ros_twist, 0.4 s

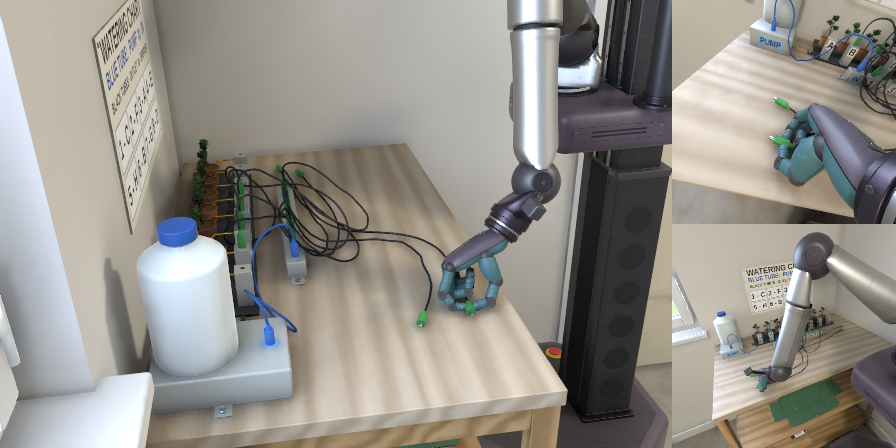R 381 437 856, 5 38 -92, 99 -15 0, 0, tips 18 35 105, 19 57 107, 7 43 68, -10 40 60, -20 39 55. Base. Camera 682 1354 1493, -9 -89 -44, -99 13 -5

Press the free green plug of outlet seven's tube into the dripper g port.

twist: {linear: {x: -0.029, y: -0.031, z: 0.051}, angular: {x: -0.02, y: -0.01, z: 0.02}}
gripper: {position: 0.000}
thumb: {thumb_x: -0.003, thumb_y: -0.014, thumb_z: 0.012}
index: {index_x: -0.002, index_y: 0.013, index_z: 0.013}
middle: {middle_x: 0.000, middle_y: 0.000, middle_z: -0.006}
ring: {ring_x: 0.000, ring_y: 0.001, ring_z: -0.003}
little: {little_x: -0.002, little_y: 0.003, little_z: -0.008}
cmd_vel: {linear: {x: 0.000, y: 0.000}, angular: {z: 0.000}}
